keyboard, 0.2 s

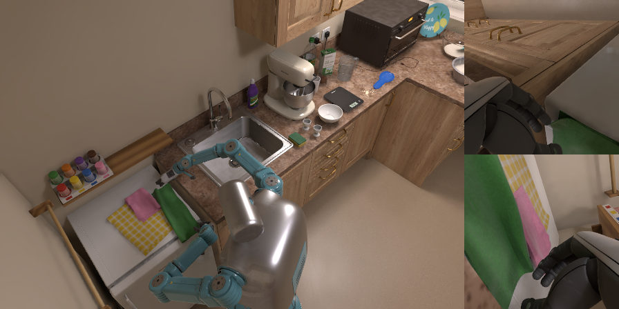R -476 1497 1122, -43 85 30, -77 -17 -62, 28, tips 15 25 124, 21 68 126, 4 68 125. L -264 1509 839, -74 49 46, -67 -50 -55, 28, tips 15 -25 124, 21 -68 126, 4 -69 125. Base. Camera 2399, -5 75 66, 100 6 0

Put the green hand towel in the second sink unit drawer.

R> d4 r10 L> d6 r8 s1 i1 q1 l4 x1
